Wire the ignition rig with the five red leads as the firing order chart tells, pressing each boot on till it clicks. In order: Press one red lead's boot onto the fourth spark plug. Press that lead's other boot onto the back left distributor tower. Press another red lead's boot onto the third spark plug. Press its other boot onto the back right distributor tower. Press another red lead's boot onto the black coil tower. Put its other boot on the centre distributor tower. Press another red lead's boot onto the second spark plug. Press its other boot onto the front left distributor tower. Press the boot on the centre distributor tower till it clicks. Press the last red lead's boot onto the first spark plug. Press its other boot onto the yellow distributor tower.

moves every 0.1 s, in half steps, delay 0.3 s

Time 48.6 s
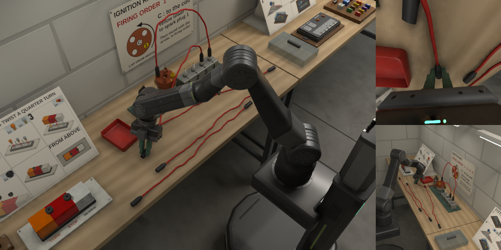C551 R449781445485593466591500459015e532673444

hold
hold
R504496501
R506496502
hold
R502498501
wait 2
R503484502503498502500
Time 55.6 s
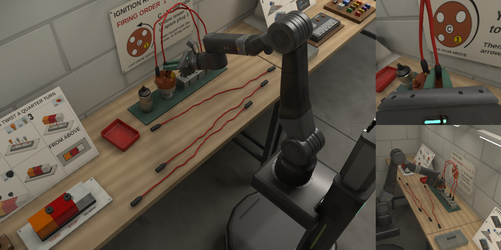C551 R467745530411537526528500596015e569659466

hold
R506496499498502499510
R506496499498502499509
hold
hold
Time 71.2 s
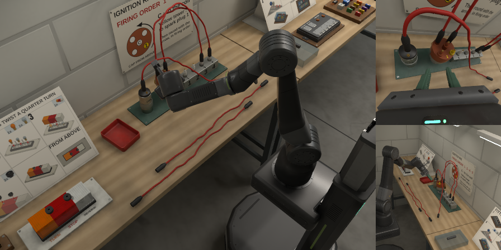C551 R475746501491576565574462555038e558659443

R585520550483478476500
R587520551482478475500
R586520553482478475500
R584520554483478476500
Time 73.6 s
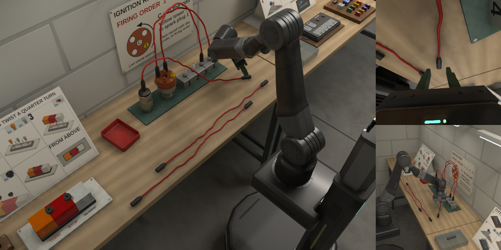C551 R555769548542590512473500596038e565663475

R498500496
hold
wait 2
R503512500500504500500
R506528502500508500500
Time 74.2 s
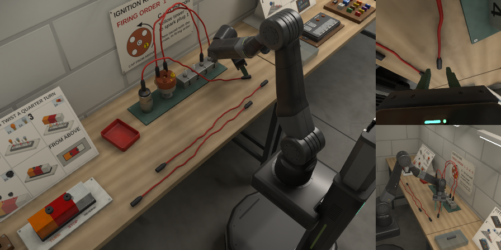C551 R555769548542590512473500596038e565663475

R512538504500508500500
R515538504
R513532503500502500500
R510522500
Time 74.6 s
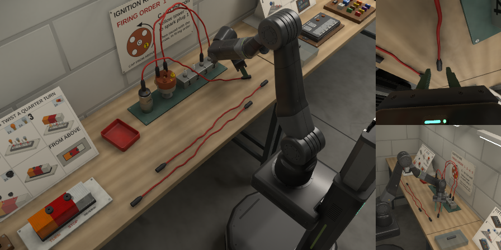C551 R555773548542590510476500597038e564664477

R506510499
hold
hold
R501498498500500500462
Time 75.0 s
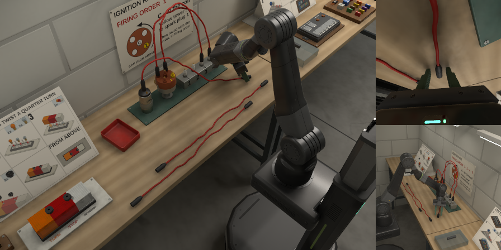C551 R558780549543590509478500598038e562667481

hold
hold
hold
hold
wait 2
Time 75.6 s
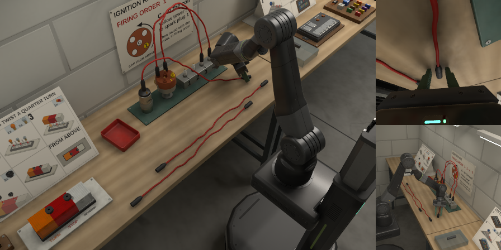C551 R558780549543590509478500598034e562667482

hold
R498484499503502502500
R494468498507504508500
R490464497512508517500
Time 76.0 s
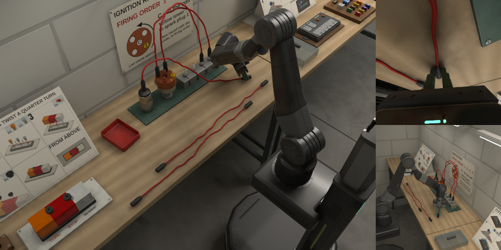C551 R558780549543590509478500598015e562667482

R488466498516512525500
R486466499519514528500
R482464496519516528500
R481462495518516529500
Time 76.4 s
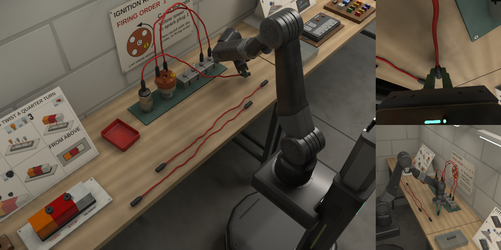C551 R556774549535593514483492598015e566664477

R478462495519516531500
R475462493519516531500
R473460489518516529500
R472458488518516529500
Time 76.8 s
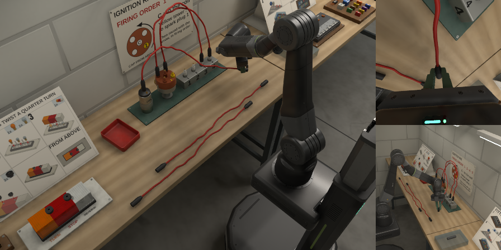C551 R552766549516596524499476597015e574658467

R471456485516518528500
R468454482515518530500
R465454480516518531500
R462450477515518530500
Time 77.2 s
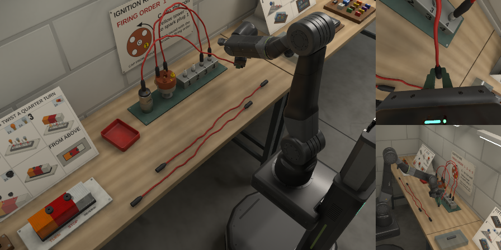C551 R546758547498593536518465592015e581655457

R462448474515518530500
R460446470514518531500
R456446468514518531500
R451444466511516532500
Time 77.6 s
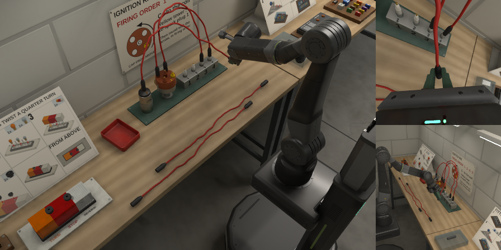C551 R538747542483586548539461583015e588653446

R445444464509516533500
R440448463509516533500
R430452462508514535500
R418462465507514536500
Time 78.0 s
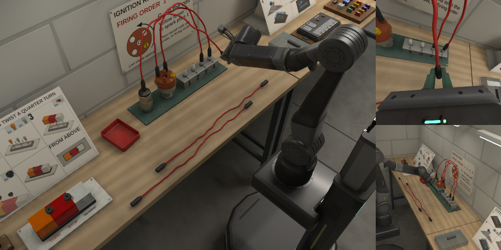C551 R528735535471576559559466573015e597652437

R407472469507512536500
R395486475507508533500
R391500480505504529500
R390516487504500527500
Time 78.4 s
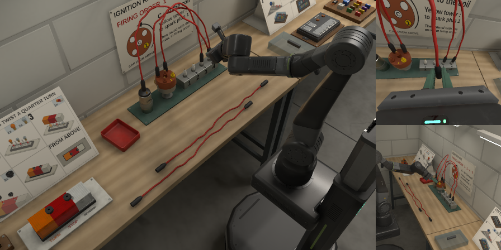C551 R514726527462564566573477565015e600652435

R393528494504498524500
R402536501502496520500
R414538506500496516500
R437532506500498510500
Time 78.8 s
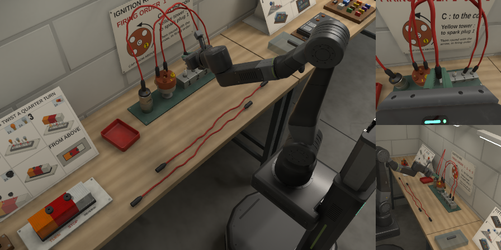C551 R487726522450550571579493561015e588653442

R459524506501498506500
R482512503
hold
hold
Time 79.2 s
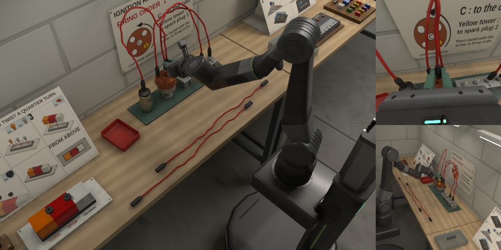C551 R470734522444545570578500562015e572655451

hold
hold
hold
hold
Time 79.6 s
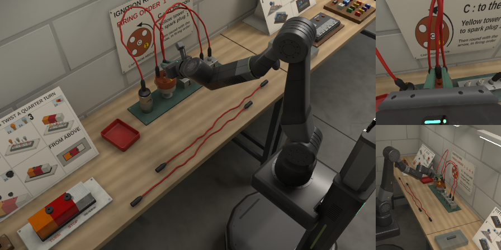C551 R468735523443544570578500563015e569656452

R503498502
hold
hold
hold
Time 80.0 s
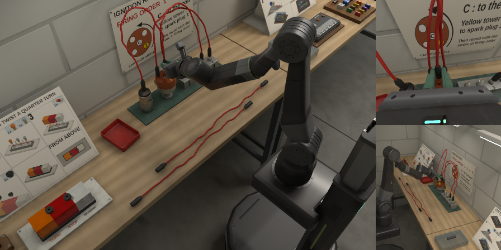C551 R468735523444544570578500563015e569656452

R500506500
R497512500498500499500
R499518502
R501522498
R503526500
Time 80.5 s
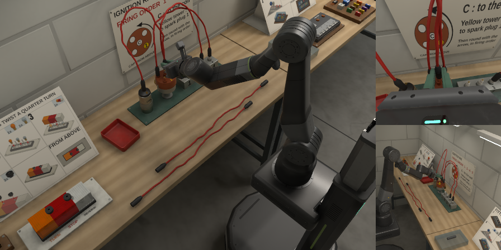C551 R468735523444544570578500563015e569656453

R503528500
R504536501
R503542502
R503542502
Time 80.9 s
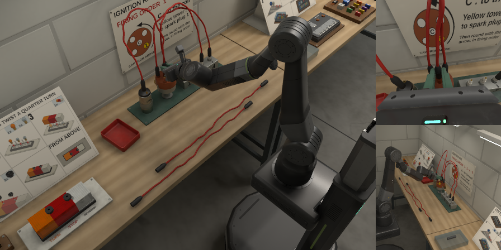C551 R468739523443544569578501563015e567657455

hold
R503530502
R503516502
R503508502
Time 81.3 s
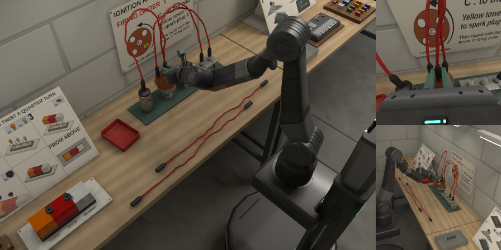C551 R468740523442540571578501563015e565658456

R503502502
hold
hold
R504498501
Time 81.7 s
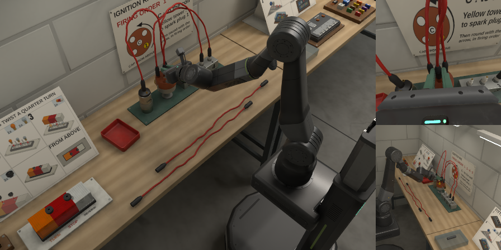C551 R468741523443543570578501563015e566658455

R503496502
hold
hold
hold
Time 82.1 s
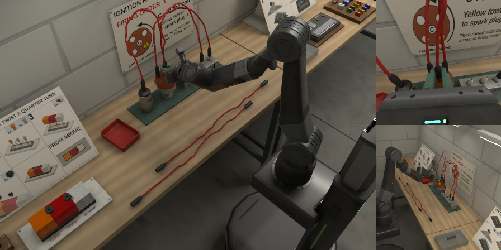C551 R468741523443545569578501563015e566658455

hold
hold
R504496501501502498510
hold
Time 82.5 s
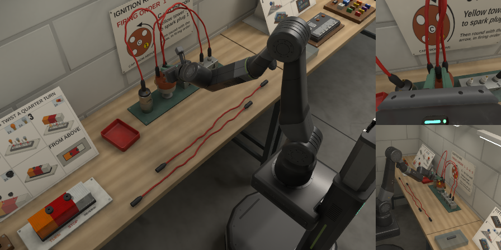C551 R468741523444545569578500563015e566658455

hold
hold
hold
R512490489
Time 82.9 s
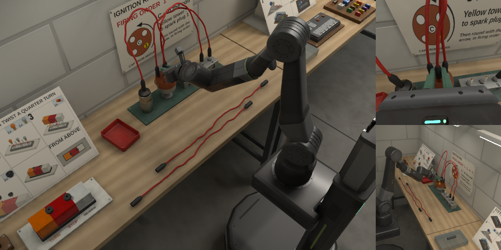C551 R468741523444545569578500563022e566658455

R523480475
R528478471502496488500
R526484477504490475513
R529492482504486470500
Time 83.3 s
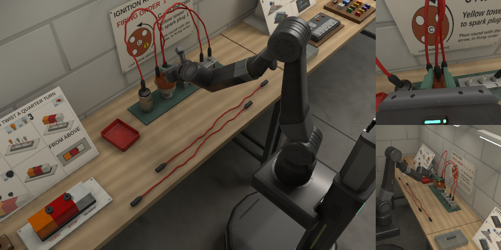C551 R469740522445545570578500562025e567657454

R534496486503486467500
R539498490503484467500
R543504494503482467500
R549508496505482468500
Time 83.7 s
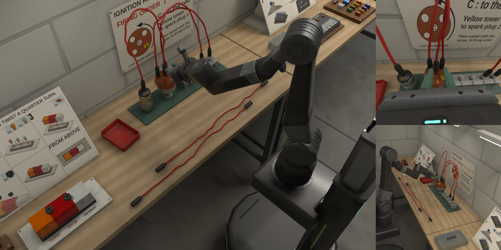C551 R475736517447552567573487567025e574655448

R552510498504480470500
R557512505502480468500
R562514509502480468500
R565518508502478471500
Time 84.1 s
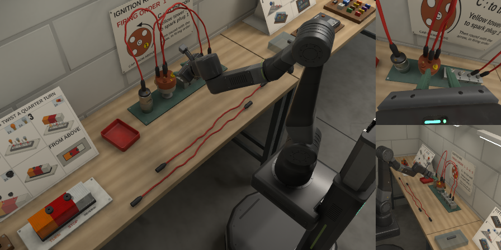C551 R484737516453562562558468575038e581653444

R570522512501478470500
R573524514501478470500
R577526515500478472500
R580526518498478470500
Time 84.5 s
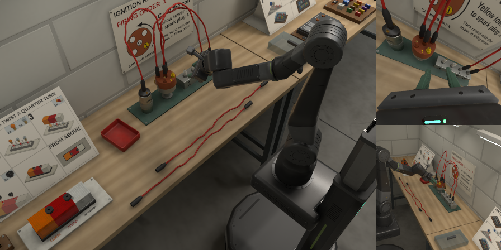C551 R498740517458571556536456582038e588653442

R582528519498476470500
R583530520498476470500
R585528522496478469500
R585528522496478469500
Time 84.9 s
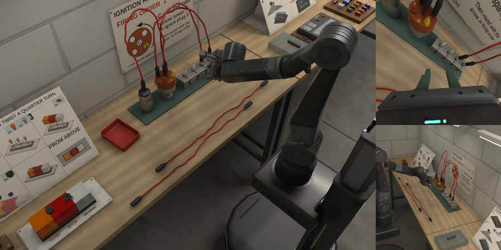C551 R512745520465579550514452586038e593652440

R585528522495478471500
R585526519495478471500
R582526519494478469500
R578526518494478469500
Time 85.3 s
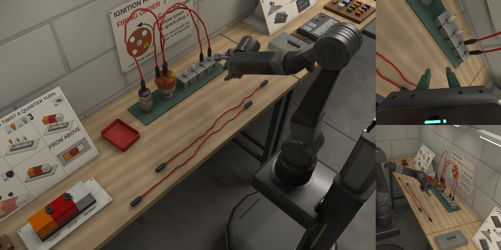C551 R533753526476588542485454587038e594652439

R573524520494480469500
R570524518495480468500
R566524517495480468500
R562522516492482468500
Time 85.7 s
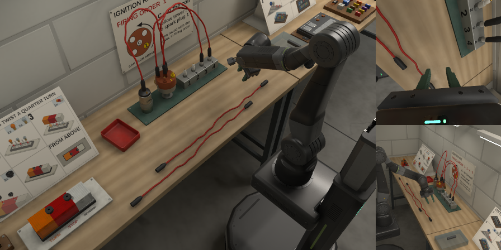C551 R551759530490593534461464585038e592652442

R556522514492482468500
R547520512494484469500
R537520509494486472500
R523516506496488479500
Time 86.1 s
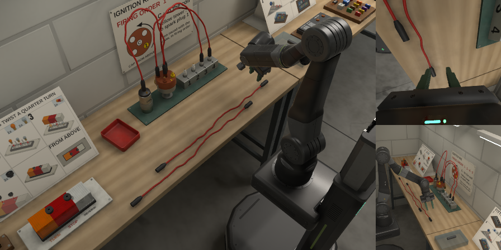C551 R566764534507595529441480579038e588653448

R513510503497492485500
R507504501499496492500
hold
hold
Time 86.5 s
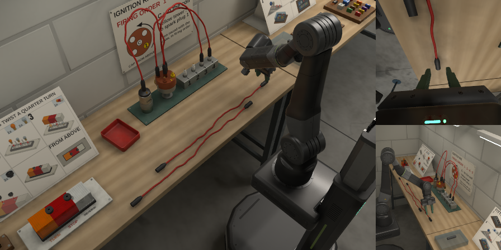C551 R574769536523594527430497572038e585654455

R498500499500500500500
hold
R502512501
R505526504
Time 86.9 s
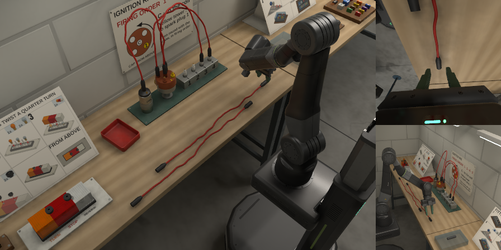C551 R575769536526593527429500570038e584654456

R508536506
R509540507
R508536506
R506526505
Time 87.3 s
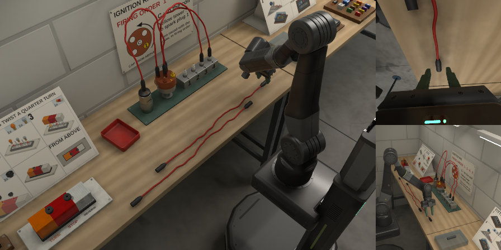C551 R576773537526593526429500570038e582655459

R506514502
hold
hold
R498498499500500500462
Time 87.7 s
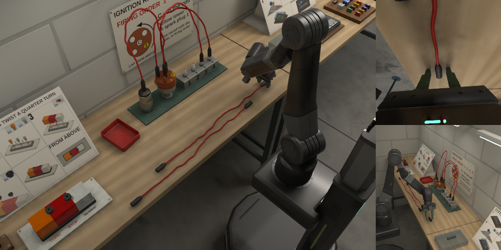C551 R577780539526593526429500570038e579657465

hold
R501500498
R501500498
hold
hold
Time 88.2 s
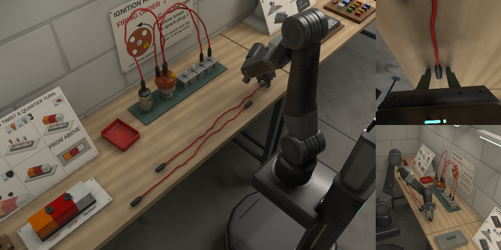C551 R577780539526593526429500570037e579657466

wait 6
R497488498500502503500
R491476498498504509500
R480474499493510518500
R469480501490514525500
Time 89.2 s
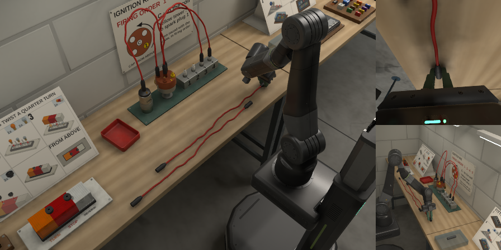C551 R577780539526593526429500571016e579657466

R456482504489516530500
R448480505489516533500
R443478504489516533500
R442476502489516533500
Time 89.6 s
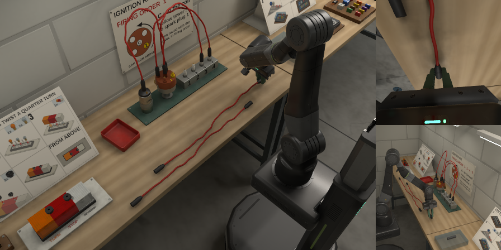C551 R572775539514597520436494576016e582656463

R438476501489516533500
R435474502489516533500
R432474502489516533500
R429472502489516533500
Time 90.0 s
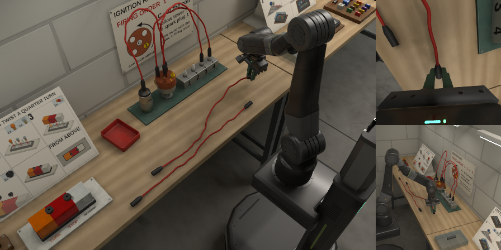C551 R561771540494599512447487584016e583656462

R426472503489516533500
R425470501491516534500
R422470502491516534500
R422470502491516534500
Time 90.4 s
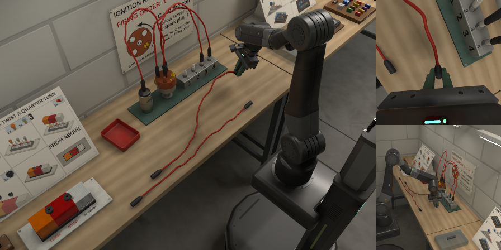C551 R543765541468595506464482592016e582656463

R423472503491516534500
R425472507491516534500
R428474510491516534500
R433476510492516532500
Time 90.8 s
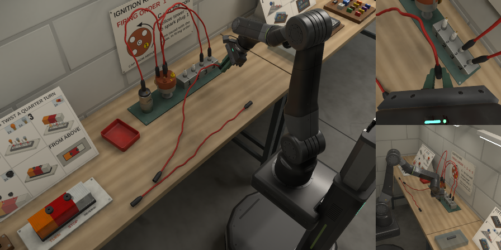C551 R526758541446584505480482596016e581656464

R439478513492516532500
R445482518491516534500
R454486522491518534500
R463490521491516531500
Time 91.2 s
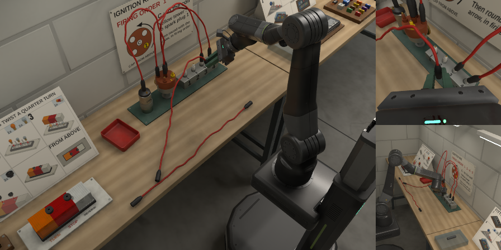C551 R512753543430571507494485599016e580657467

R472494519491516531500
R480496515492514529500
R490500510495510522500
R495500506497508513500
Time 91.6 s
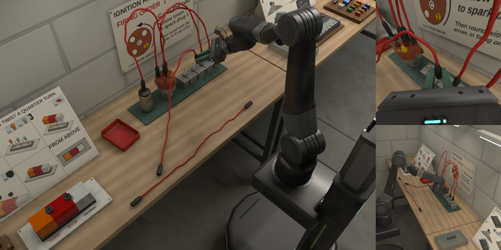C551 R500750548415550513511494599016e578659473

R499500502499504507500
hold
R501500498499500502500
hold
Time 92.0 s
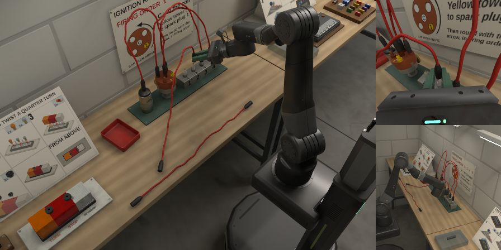C551 R497750551409538518519500598016e577661478

hold
R501498496
R500502497501500498500
R498510496500500497500
R497516498498500496500
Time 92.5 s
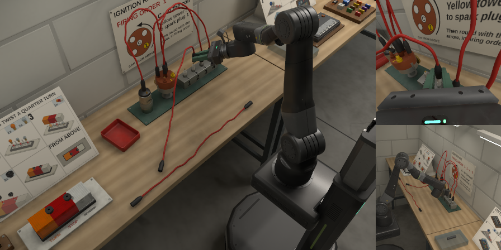C551 R497750551409537518520500598016e577662479

R498520499
R500522497
R502526497
R504532498
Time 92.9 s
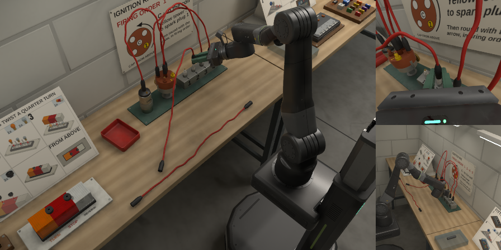C551 R497753551410539518520500598016e576662479

R504536498
R504540498
hold
R504526498
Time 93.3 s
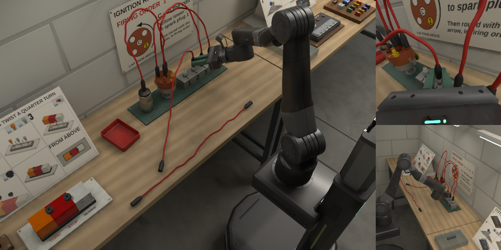C551 R497757551409537518519500598016e575664483

R504514498
R504506498
R504498498
R504494498
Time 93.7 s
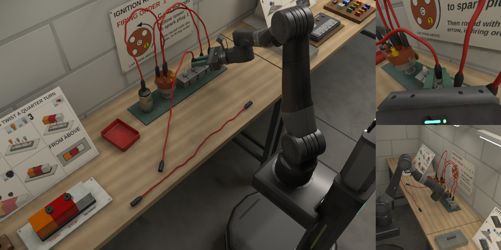C551 R497758551408536518520500598016e575664484

hold
hold
hold
hold
